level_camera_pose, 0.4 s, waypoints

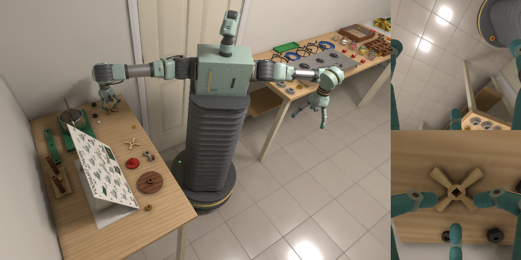R -468 1084 1172, 0 100 0, -100 0 -7, 49, tips 0 -33 134, 28 16 133, -28 16 133. L 642 826 898, 0 100 -1, -100 0 -3, 142, tips 0 82 147, 71 -41 147, -71 -41 147. Base. Camera 1113, 5 73 68, 100 -7 0
R383771543500600500400500493049t500500500i500500500m500500500 L660707475500600499400500497142t500500500i500500500m500500500 B500500500

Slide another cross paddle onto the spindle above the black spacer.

R383778543500600500400500493038t500503498i494496500m506496500
